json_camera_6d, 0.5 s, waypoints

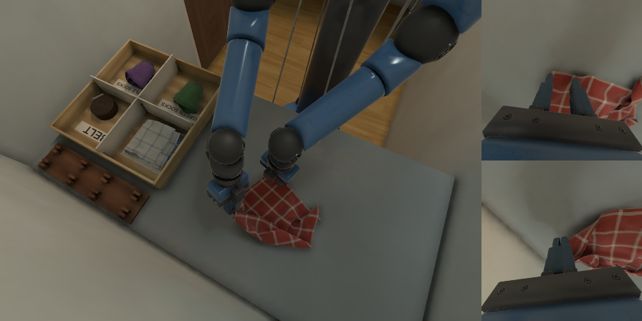R -30 128 653, 0 70 71, 74 -48 47, 2. L 106 49 727, 4 37 93, 71 65 -29, 32. Base. Camera 731, -4 -37 -93
{"right": {"position": [-0.030, 0.128, 0.653], "rotation": [-0.674, -0.525, 0.520, 0.739, -0.478, 0.475], "gripper": 0.002}, "left": {"position": [0.106, 0.049, 0.727], "rotation": [0.707, -0.667, 0.235, 0.706, 0.646, -0.289], "gripper": 0.032}, "base": [0.000, 0.000, 0.000]}

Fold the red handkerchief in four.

{"right": {"position": [-0.030, 0.128, 0.653], "rotation": [-0.674, -0.524, 0.520, 0.739, -0.478, 0.475], "gripper": 0.000}, "left": {"position": [0.107, 0.056, 0.741], "rotation": [0.748, -0.627, 0.216, 0.662, 0.686, -0.303], "gripper": 0.032}, "base": [0.000, 0.000, 0.000]}
